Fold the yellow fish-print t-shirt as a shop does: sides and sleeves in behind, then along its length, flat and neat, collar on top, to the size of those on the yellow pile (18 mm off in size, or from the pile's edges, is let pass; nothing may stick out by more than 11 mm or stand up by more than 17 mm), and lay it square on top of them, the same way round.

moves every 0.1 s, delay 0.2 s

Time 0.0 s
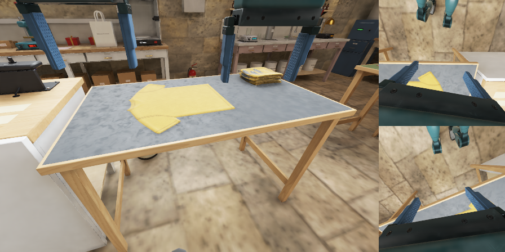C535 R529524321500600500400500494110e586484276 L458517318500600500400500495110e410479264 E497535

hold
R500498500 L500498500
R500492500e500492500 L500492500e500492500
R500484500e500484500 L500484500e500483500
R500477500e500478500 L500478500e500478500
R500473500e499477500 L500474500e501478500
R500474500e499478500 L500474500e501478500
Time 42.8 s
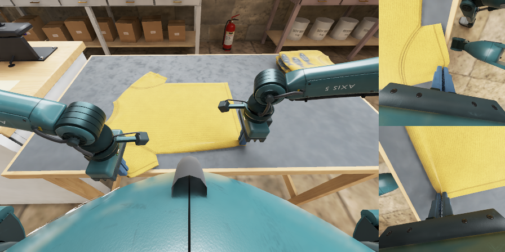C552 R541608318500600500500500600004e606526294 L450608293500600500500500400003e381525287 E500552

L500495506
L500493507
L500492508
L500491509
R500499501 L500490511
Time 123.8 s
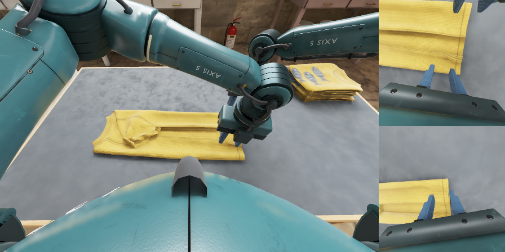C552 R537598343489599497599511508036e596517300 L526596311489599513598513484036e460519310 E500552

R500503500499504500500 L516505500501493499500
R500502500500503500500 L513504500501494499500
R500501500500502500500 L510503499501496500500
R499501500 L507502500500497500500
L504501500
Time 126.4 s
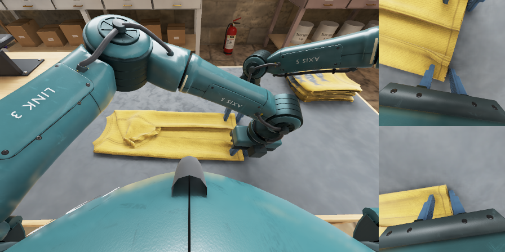C552 R537610343489599497599511499036e594522303 L535610309488598514599512499035e471531309 E500552

R495504500 L496503499
R495504500499500503495 L494503500500500503492
L494503500500500503500
R495504499500500503494 L495503500500500503496
R494504499500500504500 L494503500499500504500
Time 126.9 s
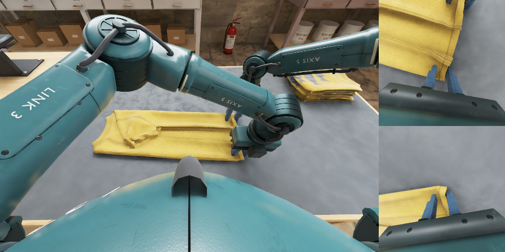C552 R536610344487599497599512498024e594522303 L535610309487598514599513499022e471531309 E500552

R494504499500499504495 L494503500499500504494
R493504499499499505500 L494504501500500504500
R494504500499499505494 L495504501500500504495e504506499
R494504500499500505500 L494504501500500506500e504510499
R495504500500500506496 L494504501500500506496e505513499
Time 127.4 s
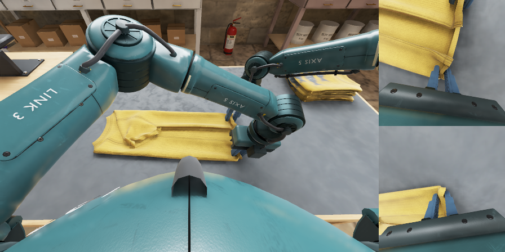C552 R535610343483599497599517498016e595523302 L534610309483598514599517499015e472531308 E500552

R494505500500500507500 L494504500500500507500e505513498
R495505500500499507500 L494504501500500507497e504515499
R495505500499499507500 L495505500499500507500e504522498
R494505500499500506495 L495505501499500506500e503525498
R494506500500500504495 Le500519499
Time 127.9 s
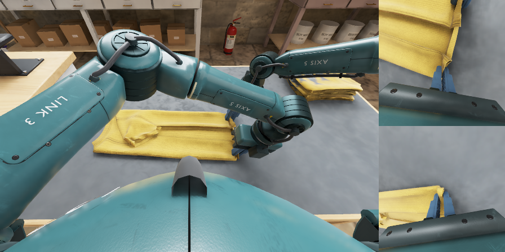C552 R534609344475597497597525498010e598526301 L532609309474596514597526499004e474536308 E500552

hold
R495506500499499502500 L496505501500500501490
R495506499499499502500
hold
hold
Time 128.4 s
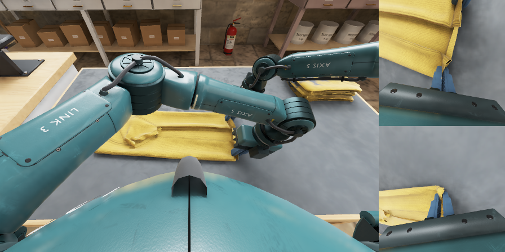C552 R534610344471596497596529498007e600527300 L532610309471595514595530499004e475543307 E500552

hold
R495505500 L495504501
R494501499 L495500501
R493496499499499500500 L494496501499500501500
R492493500 L494493501500500499500
R494490501500500498500 L494491500500500497500
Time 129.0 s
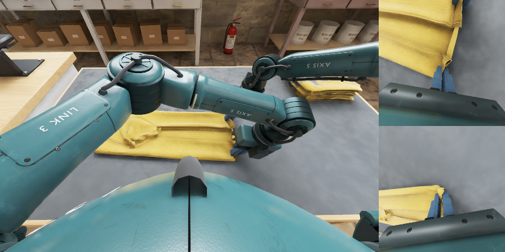C552 R533610343470595497595530498007e600527299 L531609309470594514595531499004e475542307 E500552

R493490500500500497500 L493490500500500496500
R491489500500500496500 L492489501500500496500
R494493500 L494493501
R498498500
hold
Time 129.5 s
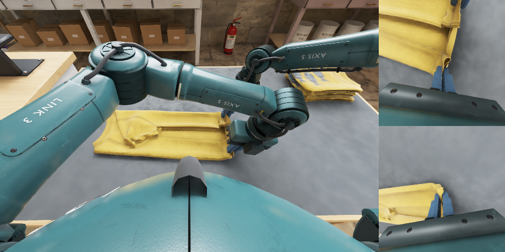C552 R529605343475597496597525498007e596523301 L528604309475596514597525498004e468540310 E500552

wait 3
R500500500
hold
R499499500 L499499500
R497498500 L497498500500500499500
R496496500500500499500 L496496500
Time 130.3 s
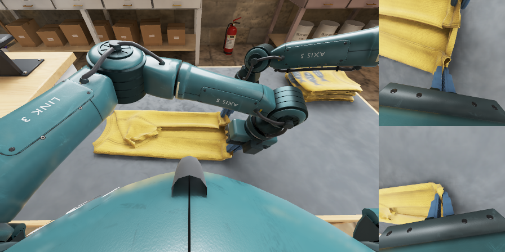C552 R529605343475597496597525498007e596523301 L527604309475596514597525498004e468539310 E500552

R495495501 L495496500
R494494501 L494495500
R492494500500500499500 L492493500500500499500
R490492500 L490492501
R489490501500500499500 L489491501499500499500
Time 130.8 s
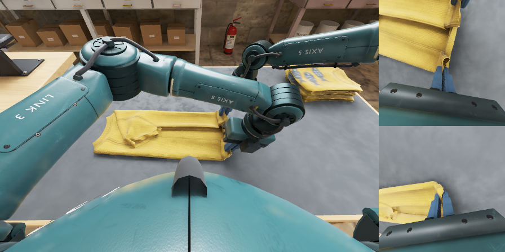C552 R527602343476597496597524498007e594522302 L525602309476596514597524498004e465538311 E500552

R489489501500500498500 L488490501499500499500
R487489501 L488488501500500498500
R486488501500500498500 L486488501
R486488500 L486488501500500499500
R486487500500500498500 L486488501500500499500
